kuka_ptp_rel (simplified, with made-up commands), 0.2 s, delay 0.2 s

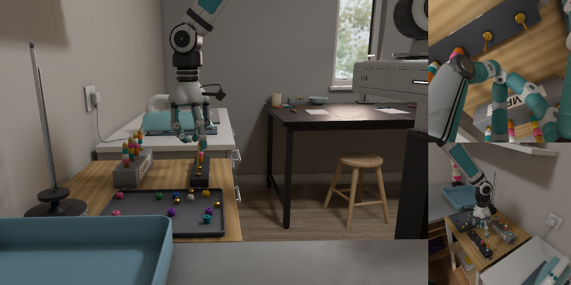R joints 20 41 100 0 39 -19, 576 -186 117, 0 0 -100, 100 -3 0, 11, tips 0 -12 146, 89 -29 145, 9 12 146, -8 11 146, -89 -29 145. Torso joints 748. Base. Camera 632 669 313, -14 -96 -24, -99 15 -2

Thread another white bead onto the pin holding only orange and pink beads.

PTP_REL {A1 2.06, A2 -0.22, A3 0.35, A4 -0.19, A5 -0.31, A6 0.17}
GRIP(0.0)
